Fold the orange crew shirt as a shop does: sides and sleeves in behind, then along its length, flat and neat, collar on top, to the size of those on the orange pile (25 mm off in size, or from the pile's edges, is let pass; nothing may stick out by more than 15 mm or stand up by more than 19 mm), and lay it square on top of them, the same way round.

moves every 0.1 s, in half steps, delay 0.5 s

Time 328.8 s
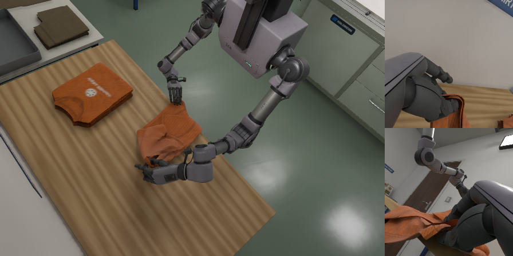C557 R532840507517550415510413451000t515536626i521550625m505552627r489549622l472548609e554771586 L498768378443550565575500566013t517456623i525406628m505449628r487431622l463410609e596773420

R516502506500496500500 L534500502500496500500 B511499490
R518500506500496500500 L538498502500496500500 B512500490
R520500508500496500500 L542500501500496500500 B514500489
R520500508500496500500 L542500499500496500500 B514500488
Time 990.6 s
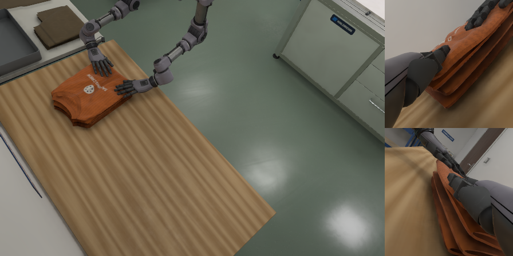C557 R422841550521590462547457423030t556604574i530643597m505654602r480647596l455624583e450784641 L466840514458590486585544530031t556396574i530356597m505344599r480355597l456378585e549782590

R502504502 L500504504i500498495m500507507
R502490502 L500492504i500501502m500507508
R502474504r500497503l501497504 L500476502t498500500i499506509r500501501
R502462502l501497503 L502462502t499500500i499505508
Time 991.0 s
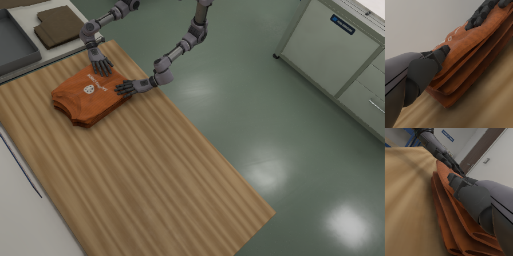C557 R422841549521590462547457423030t556604574i530643597m505654602r480645597l455623584e450784641 L466840514458590486585544530032t556396574i531354593m505344599r480355597l456378585e549782590

R500456500r500501500 L502456502t501500500r500500499
R500454500r500502498l500501499 L500456500m500500501
R498460500l499503497 L498462498m500496496
R492468494502498502500r500502498 L494468492500508496500m500496495
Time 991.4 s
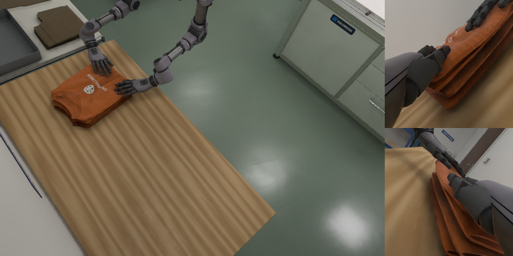C557 R422838550521590463547457423030t556604574i530643597m505654602r480643599l456621587e451784641 L466838514459590486585543530030t555396575i531354593m505349604r480356598l456378585e549782592

R484474490504496502500r500503497 L490472484498518494500
R476468484506494504500 L486468474498524492500m500497496
R472464484508492506500r500502497 L484464472500526492500m500497496
R470460482508490506500 L482460470500532490500
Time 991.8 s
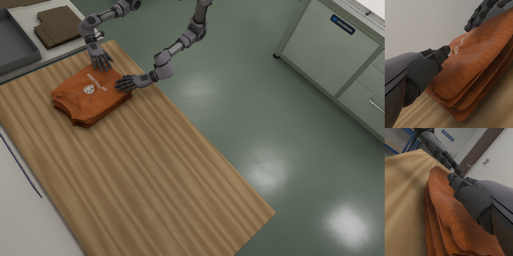C557 R422828550521591464547458423030t556604574i530643597m505654602r480643600l456621587e452784642 L466829515460591487585542530028t556396575i530357597m505349606r480356598l456378585e548781594

R468458480508490506500r500499500 L482458468498534488500
R466456480510490508500r500499501 L480456466500536488500
R466456482510490508500 L480454466500536488500
R466454480510490506500 L480452466498536488500
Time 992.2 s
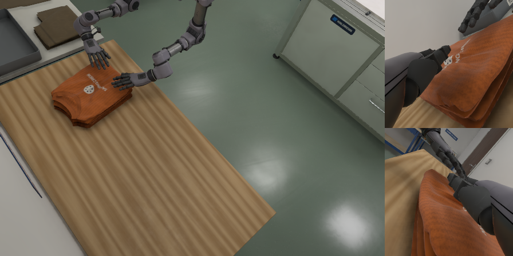C557 R418822548520593469552463423030t556604574i530643597m505654602r480645597l456622586e448784637 L464822511463593492591538515028t556396575i530357597m505350606r480356597l456378585e546784584

R464454480510490506500 L478454466500536488500
R464454480508490508500 L478456466500536488500
R466456480508490508500 L478456468500536488500
R472460482508490506500 L482460472500532490500
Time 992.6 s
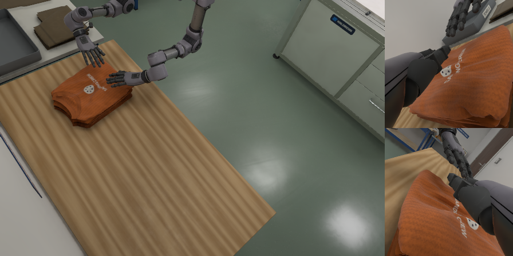C557 R411813544517595475559470425030t556604574i530643597m505654602r480645597l456622586e443782631 L460814505470595499595530493028t556396575i530357597m505350606r480356597l456378585e541784570

R474464484508492506500 L484464474500528490500
R478470486508494506500 L486468478500524492500
R482476488506494504500 L486474482500520494500
R488486494 L494486492500512496500
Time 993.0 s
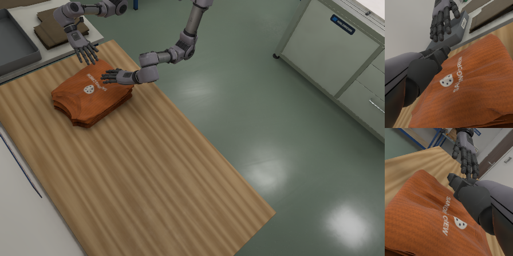C557 R402802540513598484566479428030t556604574i530643597m505654602r480645597l456622586e433777618 L456803497480598505591520463028t556396575i530357597m505350606r480356597l456378585e528779548

L498496498
hold
hold
R510498512 L510500512
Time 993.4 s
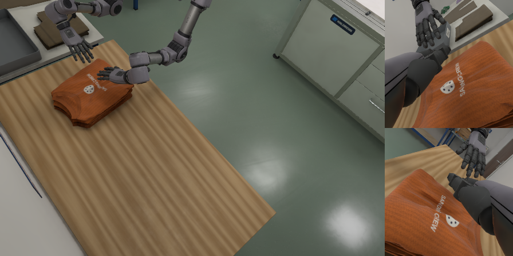C557 R397796537510599490571486431030t556604574i530643597m505654602r480645597l456622586e428773610 L453796492487599508583515446028t556396575i530357597m505350606r480356597l456378585e518773537

R520500526 L520500526
R530502538 L530502538
R532502538 L530502538
R528500532 L526500534
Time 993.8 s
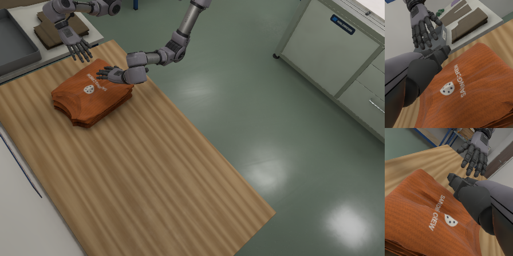C557 R397795537510599490571486431030t556604574i530643597m505654602r480645597l456622586e427772610 L452795492488599508582515445028t556396575i530357597m505350606r480356597l456378585e518772536

R522500528 L522500528
R512500518 L514500518
R504500506
hold
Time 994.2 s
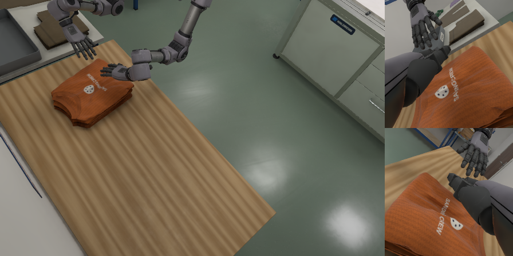C557 R401795543510599490571486431030t556604574i530643597m505654602r480645597l456622586e430775614 L457795498488599508582514445028t556396575i530357597m505350606r480356597l456378585e521775540

hold
R506510500502502494500 L500508504506498500500
R514518502502504490500 L498518508510496500500
R518522504502504486500 L498524512514496500500
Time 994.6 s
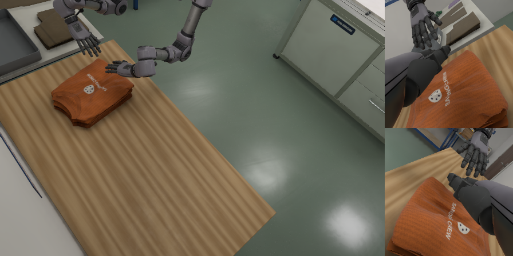C557 R405795548510599490571486431030t556604574i530643597m505654602r480645597l456622586e434778620 L461795503488599508582515445028t556396575i530357597m505350606r480356597l456378585e526778545

R520526504504506482500 L496526516518494502500
R522528504504506480500 L496528516520494502500
R526532504504508480500 L498532516520492500500
R526534504504508480500 L496534518522492500500
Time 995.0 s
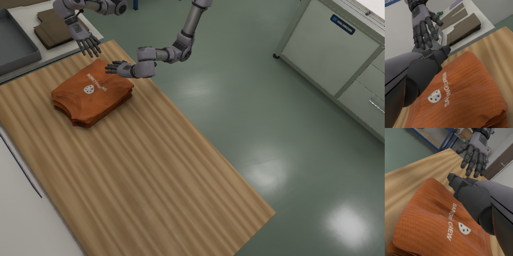C557 R407797548513599491570484430030t556604574i530643597m505654602r480645597l456622586e435779620 L461797503488599512583516447028t556396575i530357597m505350606r480356597l456378585e527778545

R528536506504508476500 L496536520524492502500
R528536506502508476500 L496534518522492502500
R530536504502508478500 L496536518522492502500
R528534504504508478500 L496536518522492502500
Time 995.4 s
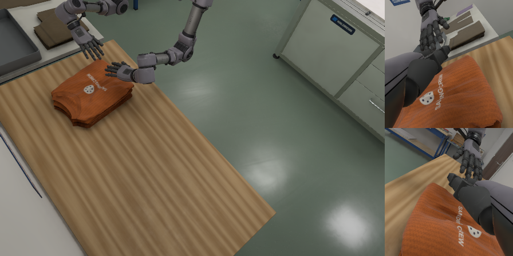C557 R412803548527596493563477426030t556604574i530643597m505654602r480645597l456622586e436780624 L460803507487596525585524454028t556396575i530357597m505350606r480356597l456378585e529779546

R526534504504508478500 L498534518522492502500
R524532504504508480500 L498530516520494500500
R522528506504506482500 L498528516518494500500
R520524504502504486500 L496524512516494502500
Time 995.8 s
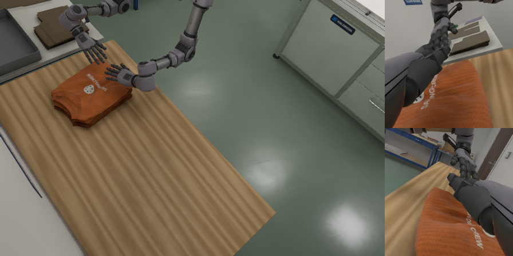C557 R419811550543590493554468422030t556604574i530643597m505654602r480645597l456622586e438781628 L459811512484590541588532464028t556396575i530357597m505350606r480356597l456378585e532780547

R516520502502504488500 L498522510512494502500
R510520500 L498520506506498500500
R504522500 L498522504502500500500
R500524498 L496524502
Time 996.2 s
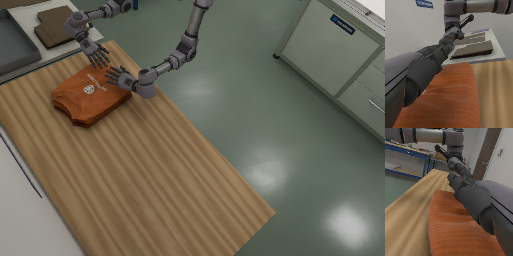C557 R425817550555584493545464419030t556604574i530643597m505654602r480645597l456622586e439782630 L458816516482583552589537473028t556396575i530357597m505350606r480356597l456378585e533780547

R500528498 L498528500
R502530498 L500530500
R502528498 L500530502
R500526500 L498526502
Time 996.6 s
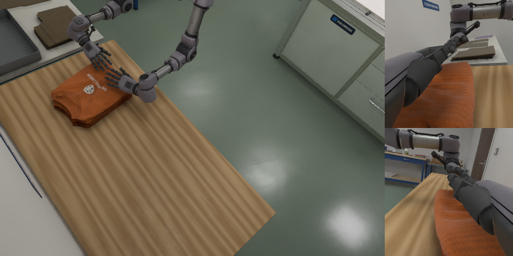C557 R428822551560580493541462417030t556604574i530643597m505654602r480645597l456622586e440782631 L458822518480579558589539478028t556396575i530357597m505350606r480356597l456378585e533780547

R500522500 L498520500
R500516500 L498516500
R502512500 L500512500
R502510500 L498510502
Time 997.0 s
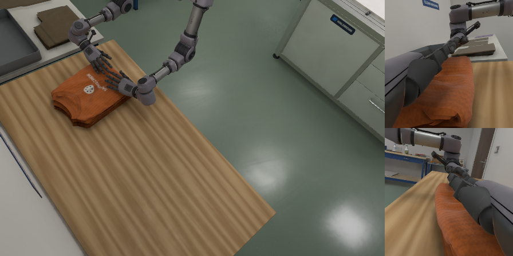C557 R428828550560580493541461417030t556604574i530643597m505654602r480645597l456622586e440782629 L458828519480579558589539478028t556396575i530357597m505350606r480356597l456378585e531780547

R502510498 L498508502
L500506502
R502504500502500498500l500498502
hold
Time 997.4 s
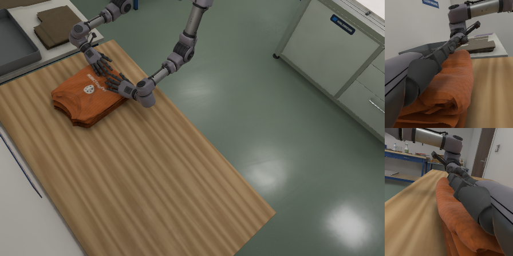C557 R428832550560580492541461417030t556604574i530643597m505654602r480645597l456623585e440781628 L457832518479579558589539478028t556396575i530357597m505350606r480356597l456378585e530779546

Rl501497502
Rl501497503
hold
hold
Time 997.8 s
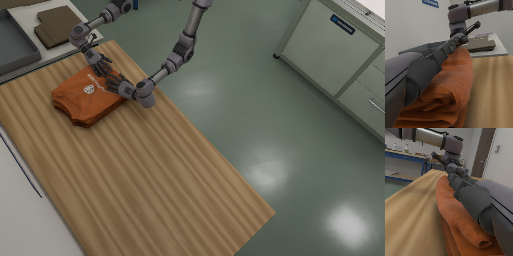C557 R428833550560580492541460418030t556604574i530643597m505654602r480645597l455623584e440781628 L457833519479579557589540478028t556396575i530357597m505350606r480356597l456377585e530779546

hold
R502494502l501497504 L500490502l500501502
R502482502 L500480502
R500472502 L500472502l500502502
R500466502 L500466500
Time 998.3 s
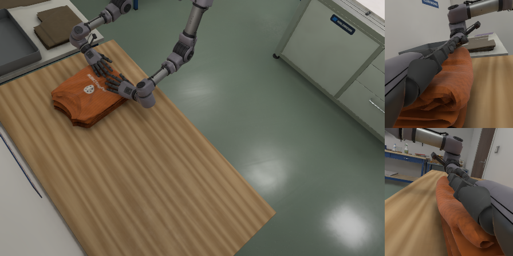C557 R428833550560580491541460418030t556604574i530643597m505654602r480645597l456623584e440781628 L457833519479579557589540478028t556396575i530357597m505350606r480356597l456377585e530779546

R500466500l500501500 L500464498l500500499
R500466500l500502498 L500466500
R500468500 L500470500
R498472500500500500500l500502497 L500474500l500499499
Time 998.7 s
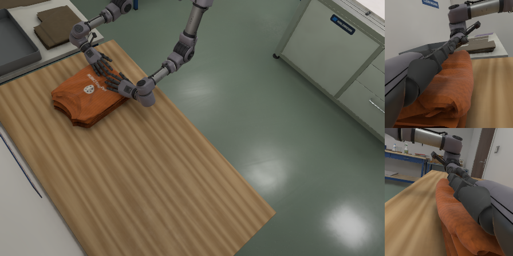C557 R428830550560580492541461418030t556604574i530643597m505654602r480645597l456620587e440782628 L457830519479579557589539478028t556396575i530357597m505350606r480356597l456378586e530779547

R488474494498498506500l500502497 L498476490494502500500
R478476488498496512500 L496476480488504500500
R468472484498494518500 L494470472482506500500
R464468482496492520500 L494468468480508498500
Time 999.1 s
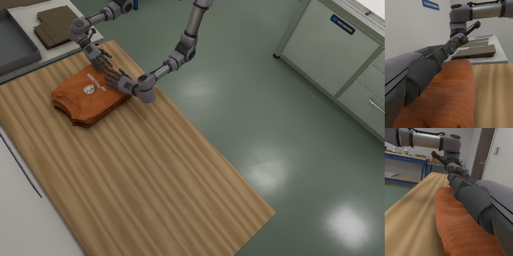C557 R428822550560580493541461417030t556604574i530643597m505654602r480645597l456621587e441782630 L457822519480579558589539478028t556396575i530357597m505350606r480356597l456379586e532780548

R460464482496492522500 L494464464478508498500
R454460479496492524500 L492460460474508498500
R452458479494490526500 L492460460472508498500
R452460479494490526500 L492460460474510498500
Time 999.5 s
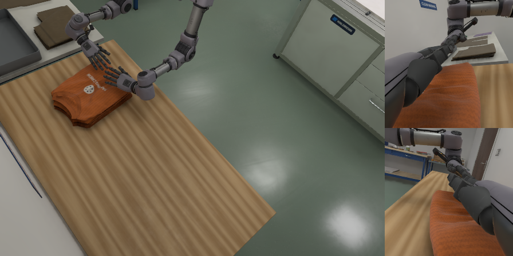C557 R424816548553584493546464419030t556604574i530643597m505654602r480645597l456620588e439781628 L456816515481584551589537473028t556396575i530357597m505350606r480356597l456378585e531780547

R454460481496492526500 L492460462476510500500
R456462481496492524500 L492462462476508500500
R458466483496492524500 L494464466476508498500
R462468482496492522500 L494466468478508498500
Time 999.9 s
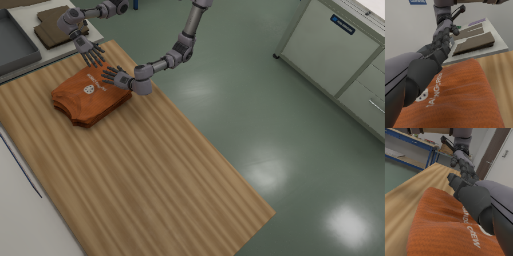C557 R414808544538592493557470424030t556604574i530643597m505654602r480645597l456620588e434779621 L455808506485592536587529461028t556396575i530357597m505350606r480356597l456378585e527777543

R468472484496494518500 L494472472482506498500
R474476488498494516500 L496478476484506498500
R484486494 L498488488
L500496496
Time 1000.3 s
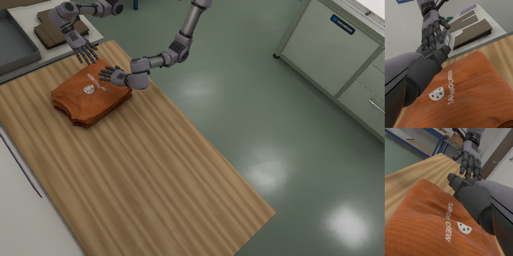C557 R403800539520598492567480428030t556604574i530643597m505654602r480645597l456620588e429775614 L453800497487597519584521450028t556396575i530357597m505350606r480356597l456378585e521774539

hold
hold
R510500512 L508500512
R520500524 L520500526
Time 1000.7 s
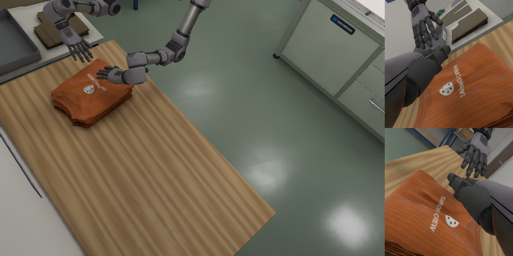C557 R397795537510599490571486431030t556604574i530643597m505654602r480645597l456620588e427772610 L452795492488599509582514445028t556396575i530357597m505350606r480356597l456378585e518772537

R528504536500500500500 L528502538
R530502538 L530502538
R528500536 L528500536
R524500530 L524500530500500500500
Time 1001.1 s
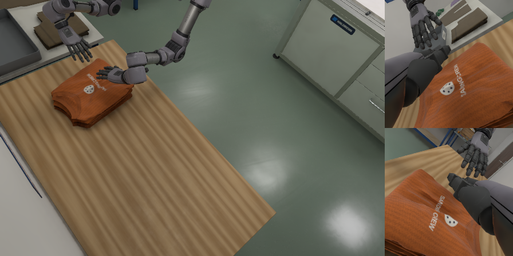C557 R397795537510599490571486431030t556604574i530643597m505654602r480645597l456620588e428773610 L453795492489599508582514445028t556396575i530357597m505350606r480356597l456378585e518773537

R514500516 L512500516
hold
hold
L500500500
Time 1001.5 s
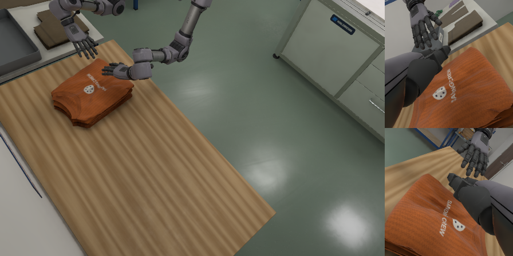C557 R404795545510599490571486431030t556604574i530643597m505654602r480645597l456620588e433777617 L459795500488599508582514445028t556396575i530357597m505350606r480356597l456378585e524777543

Lm500495494
Lt510508504i499504505m500499498
R500500500 Lt522532520i498514514m500507506r501505506l500501502
Lt514562538i497528523m500524517r502517515l501505506
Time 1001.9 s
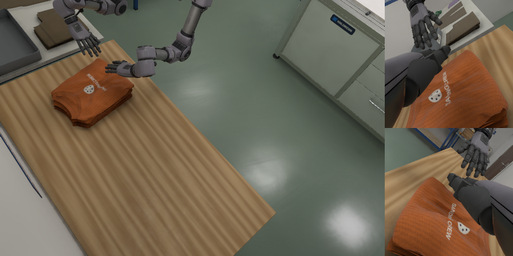C557 R405795547510599490571486431030t556604574i530643597m505654602r480645597l456621587e434778619 L461795502488599508582514445028t556396575i530357597m505350606r480356597l456378585e525778545

Lt481585545i497530521m500537517r502522517l503512512
Lt446583532i498520512m500535511r503526516l503514513
Lt450557513i499512506m500521503l503515512
Lt465530499r502515506l502509507
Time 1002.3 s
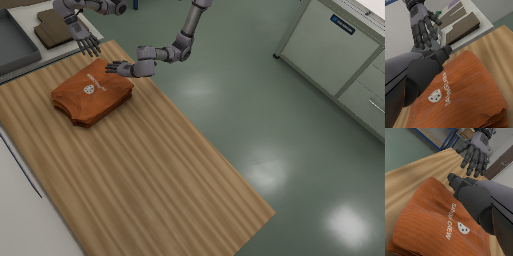C557 R405795547510599490571486431030t556604574i530643597m505654602r480645597l456621587e434778619 L461795502488599508582514445033t566405580i530362603m505352608r480357599l456378585e526778545

Lt485513497r501509503
Rl500501499 Lt492506498l500502501
Rt510493504i499496505m500497502r500499501
Rt522468520i498486514m500489510r501494506l500499500
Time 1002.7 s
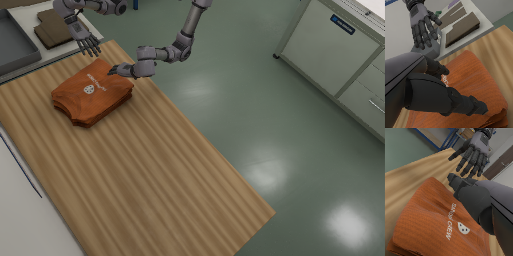C557 R405795547510599490571486431030t556604574i530643597m505654602r480645597l456621587e434778619 L461795502489599508582514445087t540492626i526390623m505389625r483382617l458390598e526778545

Rt514438538i497476520m500476517r502486512l501494507
Rt481415546i496469521m500463519r503473519l503489511
Rt441414531m500470512r503473517l503487512
Rt449442513i498486507m500478506r502478511l503487510
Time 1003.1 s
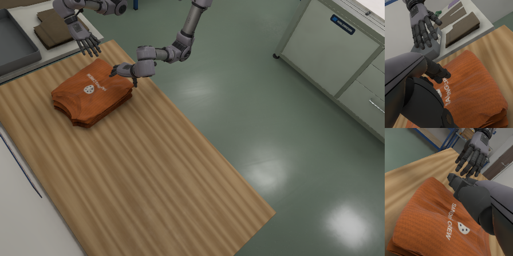C557 R405795547510599490571486431030t558603575i530642598m505653602r480645597l456621587e434778619 L461795502489599508582514445096t516512623i526396625m505393625r484394622l461399604e526778545

Rt467472499m500490502r501487505
Rt487489497l501495503
hold
B494500500
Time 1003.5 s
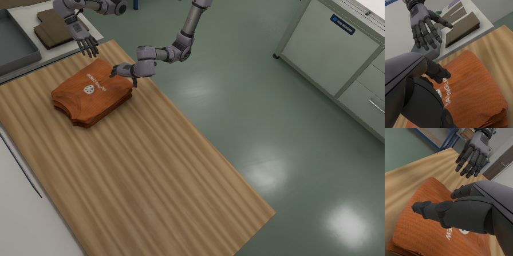C557 R405795547510599490571486431081t551518624i527611622m505617623r483619616l458611597e434778619 L461795502488599508582514445096t515513623i526396625m505393625r484394622l461400604e526778545

Rl500499501 B483500500
B470500500
B458500500
B449500500
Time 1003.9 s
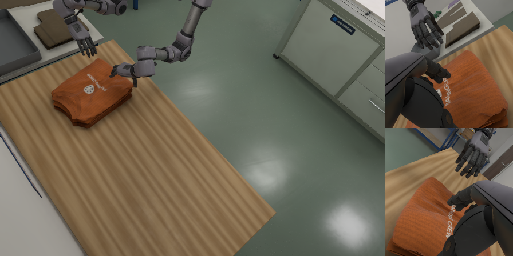C557 R405795547510599490571486431096t516489623i526606624m505607625r484607621l460602603e434778619 L461795502488599508582514445096t515513623i526396625m505393625r484394622l461400604e526778545

Rl500501500 B442500500
B438500499
B436500499
B436500500
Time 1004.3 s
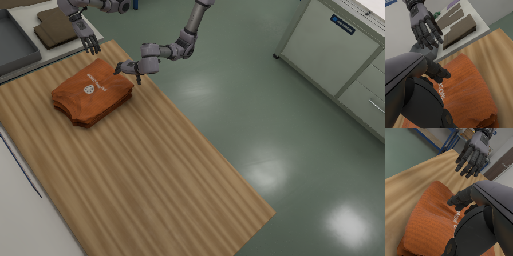C557 R413795556510599490571486431096t515488623i526606624m505607625r484607621l460602603e441778628 L468795511489599508582514445096t515513623i526396625m505393625r484394622l461400604e533778554

B441500500
B446500500
B453500500
B462500500
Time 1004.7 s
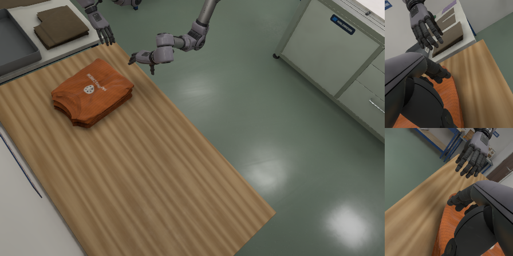C557 R427795574510599490571486431096t515488623i526606624m505607625r484607621l461601604e453778644 L483795529489599508582514445096t515513623i526396625m505393625r484394622l461400604e545778569

B474500500
B487500500
hold
hold
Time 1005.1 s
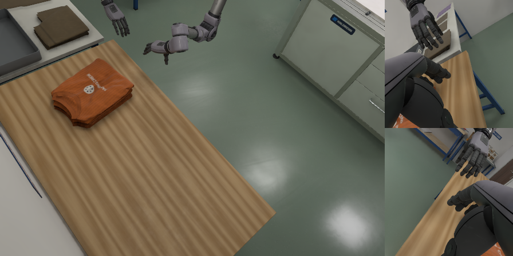C557 R445795596510599490571486431096t515488623i526606624m505607625r484607621l461601604e473778668 L500795551489599508582514445096t515513623i526396625m505393625r484394622l461400604e565778594

hold
hold
hold
hold
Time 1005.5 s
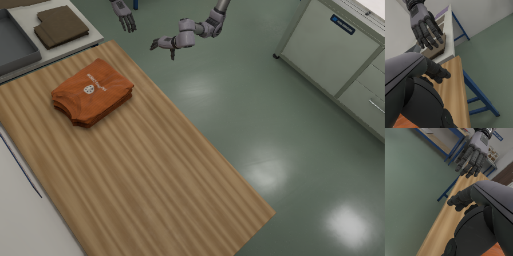C557 R449795602510599490571486431096t515488623i526606624m505607625r484607621l461601604e478778674 L505795557488599508582514445096t515513623i526396625m505393625r484394622l461400604e570778600

hold
hold
hold
hold
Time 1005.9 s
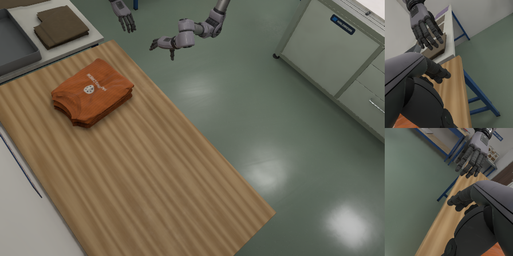C557 R449795602510599490571486431096t515488623i526606624m505607625r484607621l461601604e478778674 L505795557489599508582514445096t515513623i526396625m505393625r484394622l461400604e569778599

hold
hold
hold
hold
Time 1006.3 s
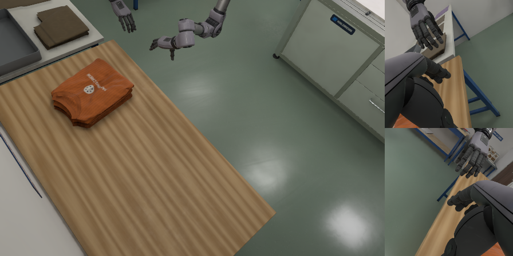C557 R449795602510599490571486431096t515488623i526606624m505607625r484607621l461601604e478778674 L505795557489599508582514445096t515513623i526396625m505393625r484394622l461400604e569778599

hold
hold
hold
hold
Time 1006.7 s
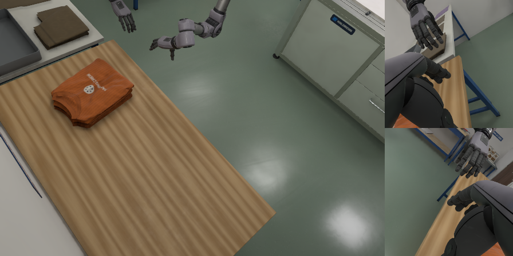C557 R449795602510599490571486431096t515488623i526606624m505607625r484607621l460601604e478778674 L505795557489599508582514445096t515513623i526396625m505393625r484394622l461400604e569778599

done
